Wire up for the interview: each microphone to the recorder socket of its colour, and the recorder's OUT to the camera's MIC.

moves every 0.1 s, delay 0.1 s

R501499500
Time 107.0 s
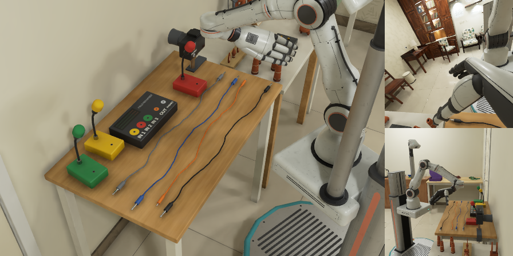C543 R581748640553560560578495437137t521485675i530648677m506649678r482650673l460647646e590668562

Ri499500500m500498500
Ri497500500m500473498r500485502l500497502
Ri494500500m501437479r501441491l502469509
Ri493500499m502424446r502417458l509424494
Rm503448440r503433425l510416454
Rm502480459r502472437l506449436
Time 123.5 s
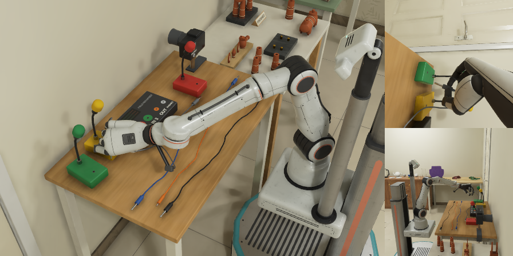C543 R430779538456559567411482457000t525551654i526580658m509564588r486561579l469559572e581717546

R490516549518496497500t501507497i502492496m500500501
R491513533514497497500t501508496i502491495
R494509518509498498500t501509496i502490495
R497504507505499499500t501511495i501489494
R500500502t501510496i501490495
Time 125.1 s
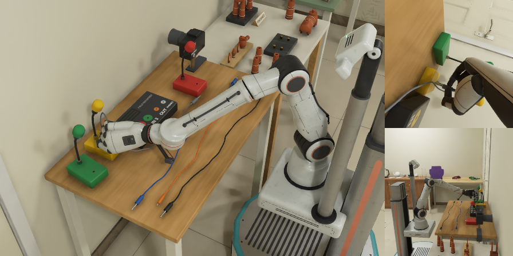C543 R426789559453537580414501449000t526551654i526580657m509564589r486561579l469559572e576718549

R498501503
R498501502
R499501501
R501501501
R502502500
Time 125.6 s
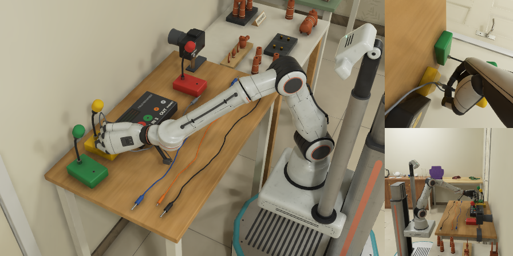C543 R425790560453537580414501449000t526551654i526580657m509564589r486561579l469559572e574719549

R502503500
hold
hold
hold
hold
R501499500
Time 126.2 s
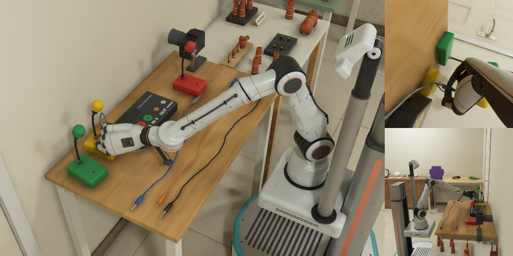C543 R425792560453537580414501449000t526551654i526580657m509564589r486561579l469559572e574719548

hold
hold
R501502500t501509496i502491496r500500501l501500501
R501505500t501512494i502488494
R501506500498500499500
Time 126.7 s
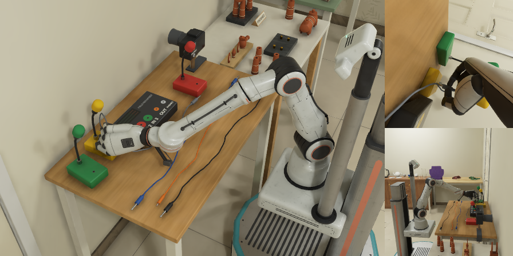C543 R425793560453537580414501449000t526551654i526580657m509564589r486561580l469559572e574720548

R501506500496500498500t501513494r500500499
R501510500496500499500t503514493i503487493
R501515501497500501500t503517492i503484492
R502517501498500502500t504519490i504482490
R502519500498500502500t505522489i504480489
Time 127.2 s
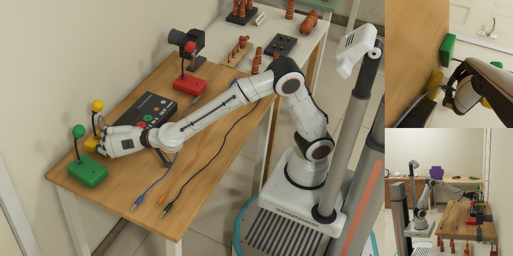C543 R425797560453541578414498449000t523551654i526579657m509564589r486561580l469559573e573720549

R501515501t506524487i504479487
Rt506525487i505475484
R501511501
hold
Ri505475483
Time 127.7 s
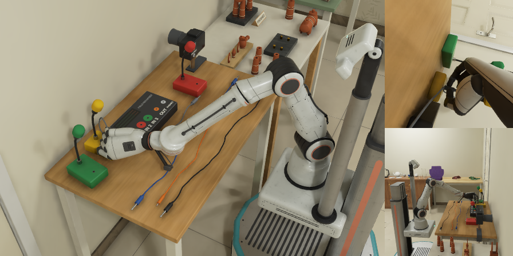C543 R425799560452541578414495449000t519551653i527579657m509564589r486561580l469559573e572720548

hold
R501509501
hold
R501507501t506519491i504481488
R500503501502500497500t502507497i501493496
R500498501503500495500t500499500i500501500
R500496501t500499500
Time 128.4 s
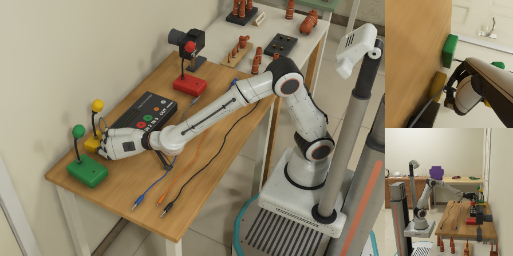C543 R425799560453541578414497449000t519551654i526579657m509564589r486561580l469559573e572720548

R500496501501500499500t500498500i500502500
R500493502t500498500i500503500
R500488503t501495500i499507500m500499502r500499502l500499502
R500484503t503493501i499508500m500499508r500500505l500500504
R500484503t504495501m500497511r500498505l500499505
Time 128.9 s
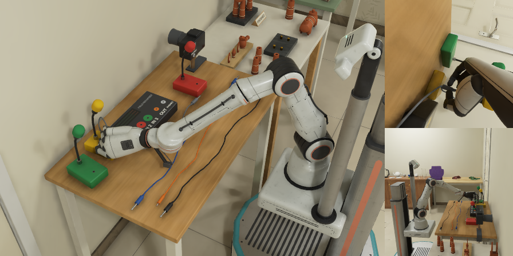C543 R425796560454541579414501449006t520547654i526584657m509564590r486561580l469559573e573720549

R501485503t503500500i500502499m500498510r500495506l502496506
R501488502m500500507r500497506l501497507
R501493501t501502500m500500503r500498505
Rm500501503
R501499501r500500503l501500502
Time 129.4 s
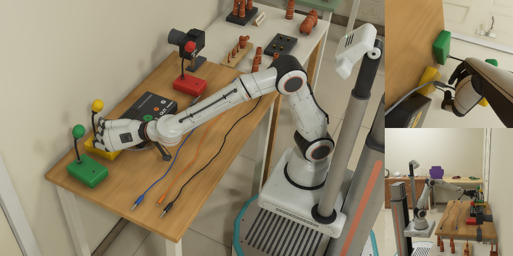C543 R425790561454541579414501449010t524544654i525589656m509561603r486556590l469555583e575719549

Rt500502500i500498500r500501503
Rt500505500i500495500
hold
Ri500495500
Rt500502500i500495500
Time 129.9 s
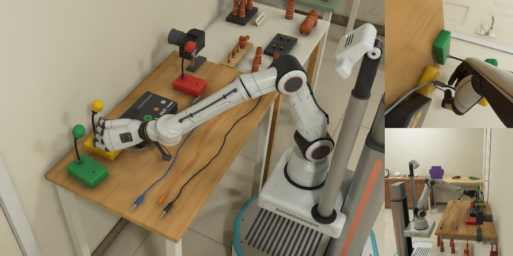C543 R424790561454541579414501449004t524548655i525585656m509562605r486557594l470555585e575719549

Rt500502500i500495500
Rt500503500i500495500
Rt500504500i500495500
Rt500504500i501495500
Rt500504500i501494500
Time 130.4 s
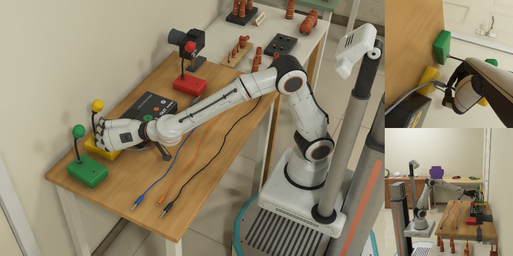C543 R424790561454541579414501449000t524552655i526579657m509562605r486557594l470555585e575719549

R501500500t500504500i501494499
R501503501t500505500i500498499
R502507501t500501499i500498498
R502511501t502510494i502488493m500500498r500500498l500500498
R502513501t504519489i504479487m500499495r500500496l500500496
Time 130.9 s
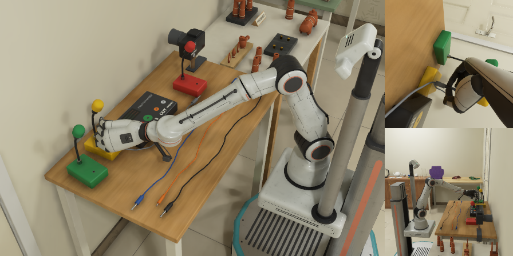C543 R425791561454541579414500449000t522555655i526577658m509562605r486557594l470555585e575719549

R502515502t507526485i506473482r500500496l501500496
R502517502t507525486m500500495r500500496l501501496
R502517502i505475483m500500495r500500496l501501496
Rm500500496r499500496
Rm500500496r499501496l500501497
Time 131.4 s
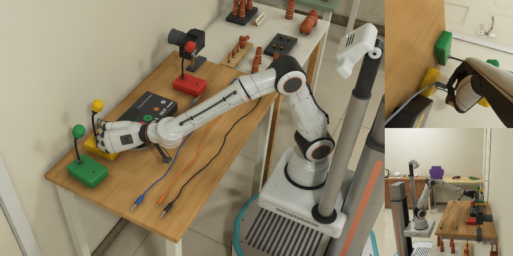C543 R424792561454541578414499449000t518560652i527574656m509562597r486557587l470557578e574719549

Rm500500496r500501496l500501497
Rm500500496r500501496l500501497
Rm500501496r500501497l500501497
hold
R504517502m500502498r499502498l500501499
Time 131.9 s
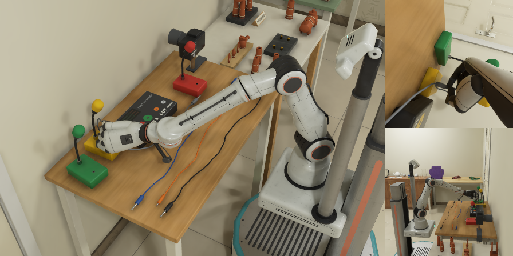C543 R424792561454542578414499449000t518560652i527574656m510562591r486558581l469558573e574719549

R504518502
R505519502
R505518503t510521488r500502499
R505518503
hold
R504518503
R502518504
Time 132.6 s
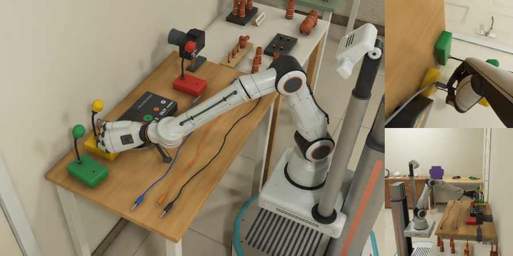C543 R425792561453541578414499449000t518560652i527574656m510564589r486561579l469559573e574719549

R501518503
R501518502
R501518501
R501518500
R503518499
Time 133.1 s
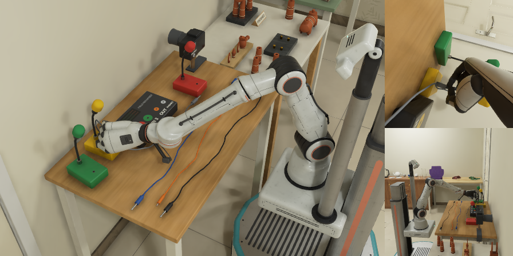C543 R424792561454542578414499449000t518560651i527573656m510564589r486561579l469559573e574720549

R504518499
R505518500
R506518501
R505518501
R503518502
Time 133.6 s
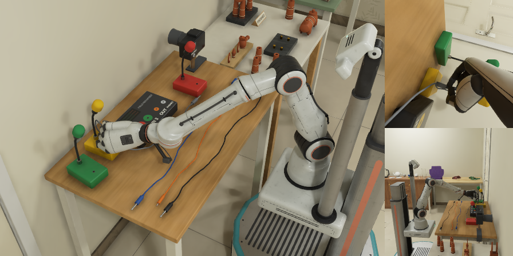C543 R424792561453541578414499449000t518561652i527574656m510564589r486561579l469559573e574719549

hold
hold
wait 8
R503520501
R504522501
R504524502
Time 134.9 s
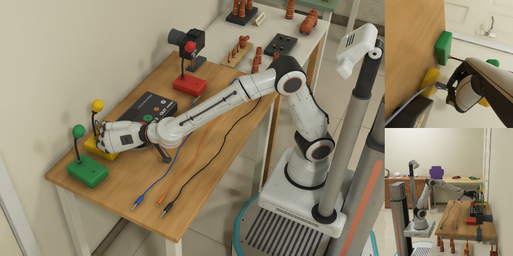C543 R424792561453541578414499449000t518561652i527574656m510564589r486561579l469559573e574719549

R504525502
R504526502
hold
hold
hold
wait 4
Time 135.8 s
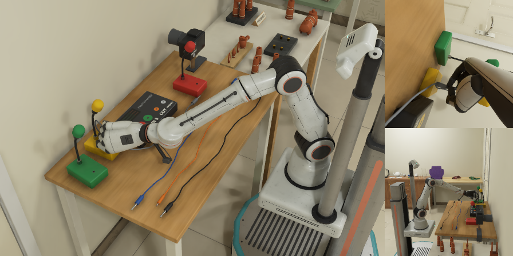C543 R424792561453541578414498449000t517561651i527574656m510564589r486561579l469559573e574719549

hold
hold
hold
hold
R503519502
R503512502
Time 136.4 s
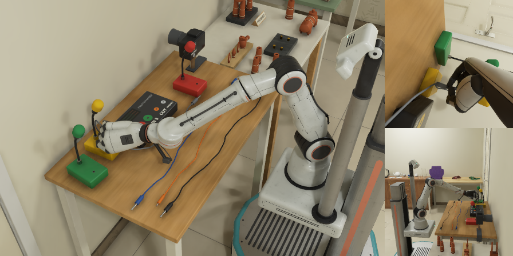C543 R424792561453541578414498449000t517561651i527574656m510564589r486561579l469559573e574719549

R502505502
R502498502
R502495502i505476483
R502494502
R502493502t510521488i505476483
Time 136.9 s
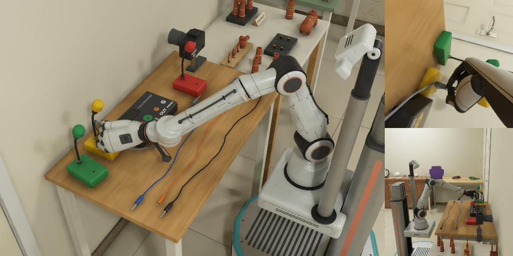C543 R424791561454542578414501449000t518561652i527573656m510564589r486561579l469559573e575719549

R502492501
hold
Rt509522487
R502497501t508522488i505478485
Rt507519490i504480487
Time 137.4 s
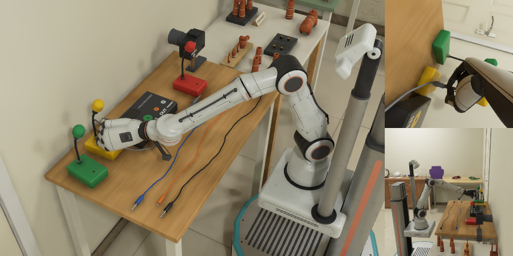C543 R424789561454541579414501449000t520560653i527571656m510564589r486561579l469559573e575719549

Rt507516492i504483489m500500501r500500501l501500501
Rt507514493i503485490m499499502r500500502
Rt507512495i503487492m499499503r500499503l501499502
Rt507513494m500499503l501499502
Ri503486491m500500503r500499502
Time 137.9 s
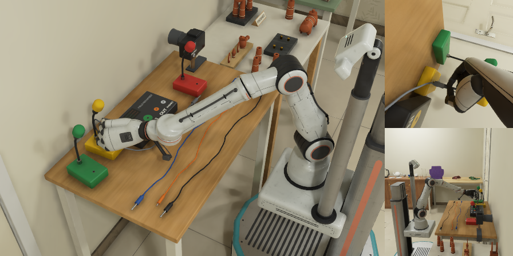C543 R425789561454541579414501449000t520559654i527572657m509563592r486560582l469559574e575719550

Rt506507496i502493494m500500503r500499503l501499502
Rt505495499i499506498m500500503r499500505l501498506
Rt504488501i498515500m500499510r500499506l500499504
Rt503488501i497516501r500499504
Rt502490501i498513501m500500507r500500503l500500502
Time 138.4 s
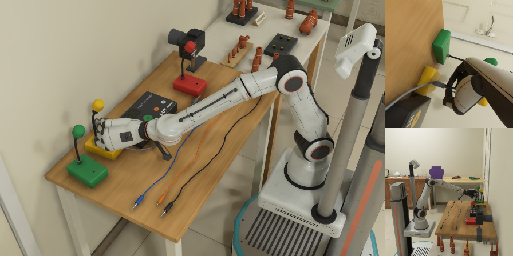C543 R424789562454541579414500449000t524550654i526582656m509562601r486558589l469557580e575719550

Rt500496500i499504500m500500503r500500503
Rt500500501i500499500r500500503l500500502
R502500499t500499500i500501500l500500502
R504499495t500498500r500499502
R507497490l501499502
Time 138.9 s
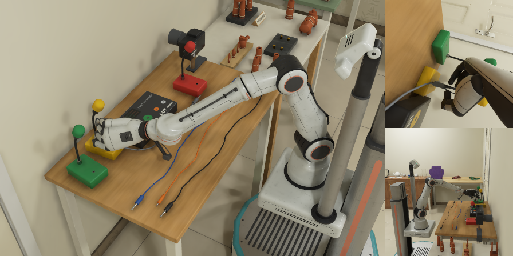C543 R425789561454541579414501449011t525544654i525590656m509561605r486558593l469556583e575719550

R511495485
R513495482
R511496484
R508497489
R504498495
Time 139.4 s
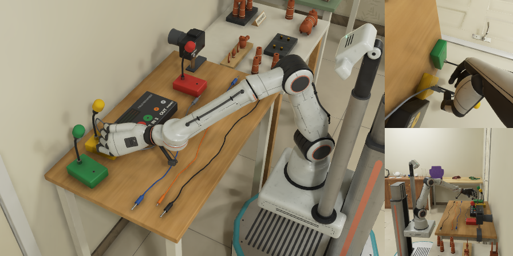C543 R430787553454541579414501449013t524542654i525591656m509561605r486557594l470555584e579717548

hold
hold
R500500497497500502500t499495500i499505500
R499501493493501504500t499489501i499510500
R497502490489501506500t495486510i497515510
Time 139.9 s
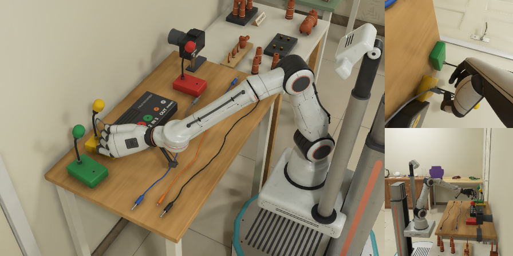C543 R430787551453543577414497450017t524540654i524594656m509561605r486557594l470555584e579717548

R496503487487501507500t496487516i498511516
R497504486486501508500t498492515
R497504487486501508500t499493509i500504507
R497503490489501507500t499498503
R498502493492501505500t500497501
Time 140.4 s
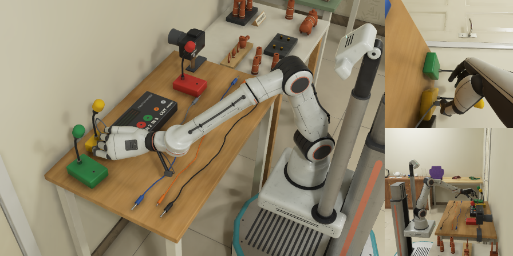C543 R427790543449554567414474455043t520522673i522610674m509561605r486557594l470555584e578718547

R500500496t501498503i500502504
R501499499499500501500
Rt502499502
R500501501t501500500
R499509503
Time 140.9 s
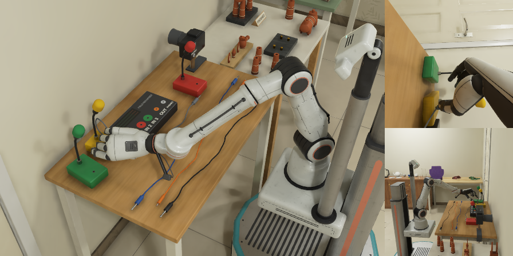C543 R426791541447556564415468457047t521519677i522613678m509561605r486557594l470555584e578718546

R498517505
R500519508
R504516512
R508509517
R510502519
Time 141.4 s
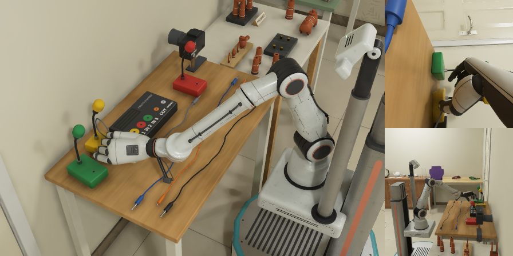C543 R427800546447555564415469457047t521519676i522613678m509561605r486557594l470555584e575719546

R510499519
R509498516
R507497513
R505495507
R503487499
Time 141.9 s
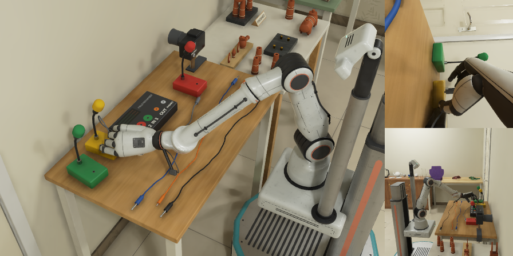C543 R431799554447555564415468457047t521520676i522613678m509561605r486557594l470555584e579717550

R502479494t500501499i500497495
R502477493503500498500t500506492i500492484
R502482495507499496500t501511483i502489479
R500488497511499494500t501507485i502490486
R498492499513499492500i502490495
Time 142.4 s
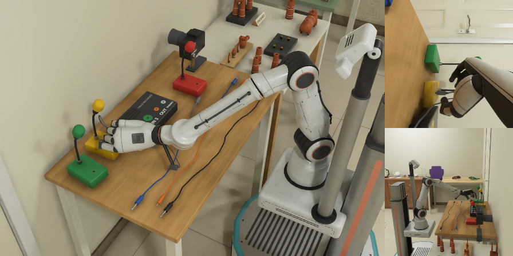C543 R432790552449553568415475454031t522529663i523601659m509561605r486557594l470555584e583716550

R498495500514499492500t501505493i501494499
R498495500513499493500t502511495i501494499
R499496500511499494500i500495500
R499496500508499495500t501507499
R500498500t500502500
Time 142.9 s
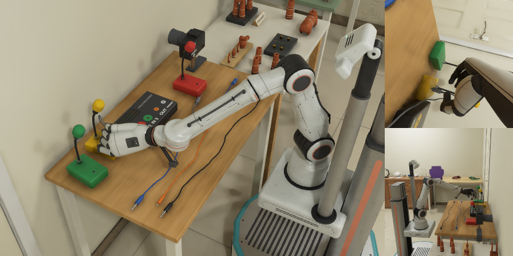C543 R430787552454543578414499450015t524540654i525590657m509561605r486557594l470555584e580717548

Rt500501500
Rt500502500
Rt500500499i500498499
R501499500501500500500t500503499i501496498m500500497r500500497l500500498
Rt500501501i500500499m499500500r499500500l501500500
Rt500501501i500502501r500500501l500500501
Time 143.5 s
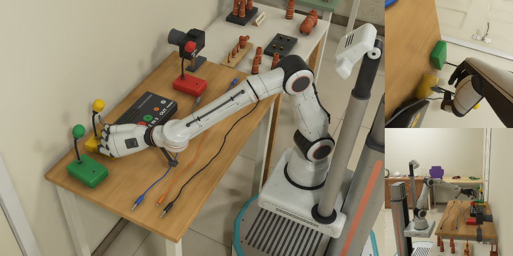C543 R430787552455541579414501450010t524543654i525587656m509561603r486557592l470556583e579717548

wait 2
Rt500501500i500499500
R501499502l501500500
R498500507
R494502513
R491503517
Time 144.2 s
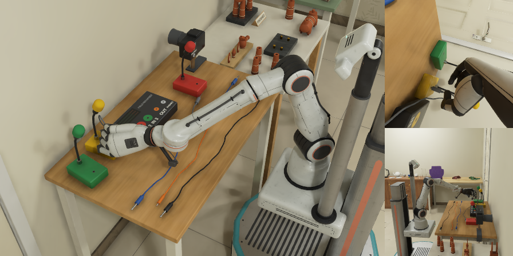C543 R430787553455541579414501450010t525545655i525589657m508561605r486557594l470555585e579718548

R491503519
R491502517
R493502514
R497500508
R500499503
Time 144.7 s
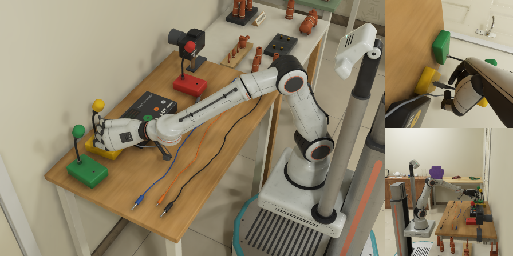C543 R425789562455541579414502450010t525545655i525589657m508561605r486557594l470555585e575719549

hold
Rt500502500i500497500
Rt500504500i500495500
Rt500504500i500495500
Rt500503500i501494500
Rt500503500i501494500
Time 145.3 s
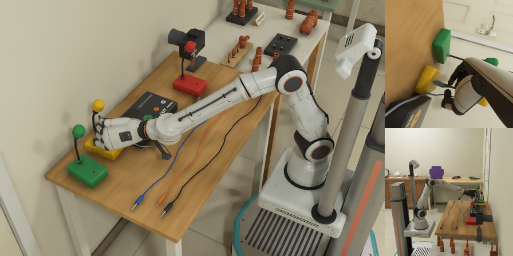C543 R424789562455541579414501450004t525548655i525585657m508561605r486557594l470555585e575719550

Rt500503500i501494500
Rt499503500i500494500
Rt500504500i500494500
Rt500504500i500495499
Rt500504499i501494498m500501501
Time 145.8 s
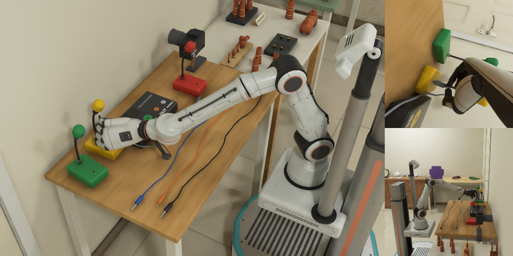C543 R424789562455541579414501450000t524552655i526577658m508561605r486557594l470555585e575719550

Rt500505499i501494498
Ri500498499
Rt501508496i502492495m500500498r500500498l500500498
Rt502513493i503486492m500500495r500500496l501500496
R501500500r500500496
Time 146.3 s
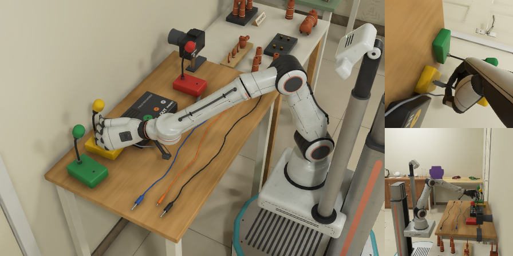C543 R424789562455541579414501450000t525555655i527576658m509562604r486557593l470556583e575719550

R502504500t501514493i501485491m500500495r500500496l501501496
R502508500t500516492i499484490m500500496r500500496l501501496
R502512500t501519490i501481488m500500496r500500496
R502515500t503521489i505479487m500500496r500501496l500501497
R502515500t503523487i505477485m500500496r499501496l500501497
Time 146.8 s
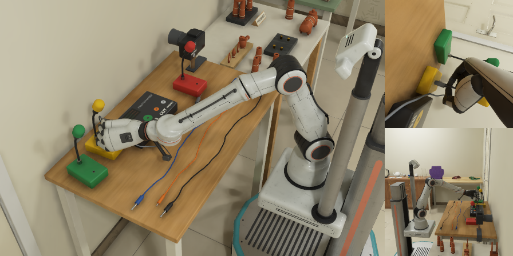C543 R425791562454541579414501450000t525555654i526575657m509562596r486557586l471557577e575719550

R502516500t504525486i506475483m500500496r499501496l500501497
R502516500m500501496r499501496l500501497
Rl500501498
Rm500502498r500502498l500501498
Rm500501498l500501499
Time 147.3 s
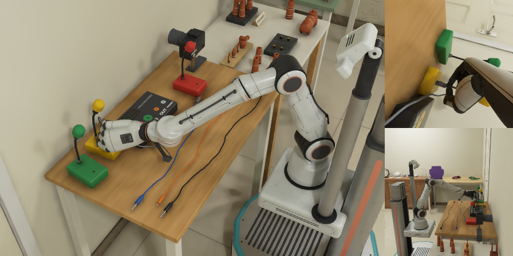C543 R425792562454542579414500450000t523556653i526575657m509563590r486558581l469559573e574719550

Rr500502499
Rr499502499
R501513500
R500506500
R499500499
R499498499
R499498500
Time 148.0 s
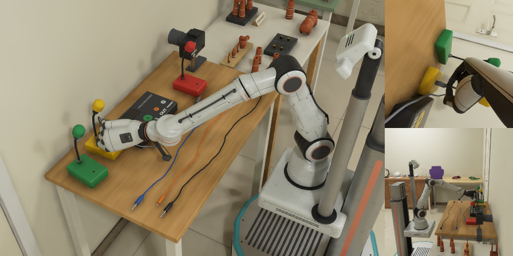C543 R424792562455542579414501450000t523556653i527574657m509564589r485561579l469560572e574719550

Rt504517491i504484489m500500503r500499502l501499502
Rt502502497i500500496m500498509r500499506l502497507
Rt501491501i498512500m500497512r501495510l501497510
R501499499t501488502i498514501m500499512r500497510l501498508
Rt501488503i498513502r500499507l500499505
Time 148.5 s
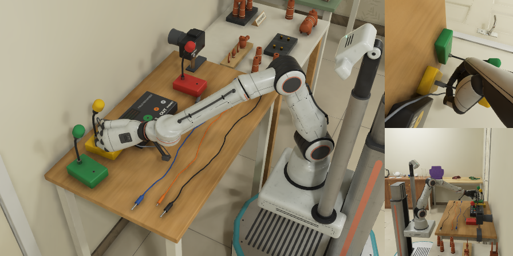C543 R424791563455541579414501450000t523554652i526578655m509561597r486558586l470556579e574719550

Rt500495501i499504501r500500503
Rt501500500m500501502r500500502l500500502
R502499500t500500499i500500499l501500501
R504498496t500499500i500502500
R507496491t500498500i500502500
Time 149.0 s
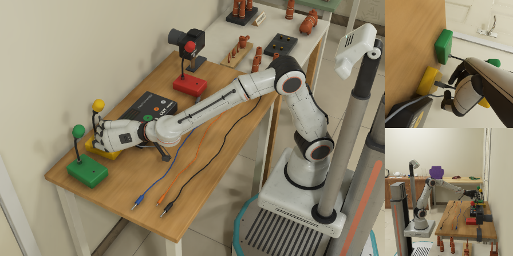C543 R424791562455541579414501450011t525544654i525589656m509562605r486557594l470556585e574719549

R511495485i500501500
R512494482
R511495483
R508497489
R504498495
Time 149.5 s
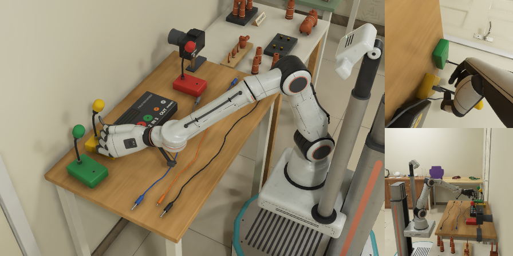C543 R429789553454541579414501449013t525542654i525591657m509562605r486557594l470556585e577718548

hold
R501499501
hold
hold
R506497491t500502500i500498500
R513494481499500500500t500504499i500497499m500500499r500501499l500500499
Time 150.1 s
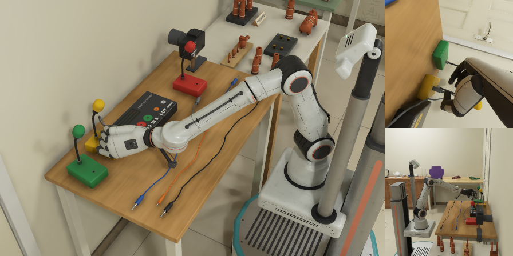C543 R430789553455541579414501450013t525542655i525591657m509562606r486557594l470556585e578718547

R518492473496501501500t500502500i500498500m499500500r500501500l501500500
R520493472492503501500t500503499i500497499m500500499r500500499l500500499
R517496476487506500500t500500501i500499500m500500501r500500501l500500501
R514498483482509500500t500501499i500497499m500500499r500500499l500500499
R512501488479510500500t500499501i500501501m500500501r500500501l500500501
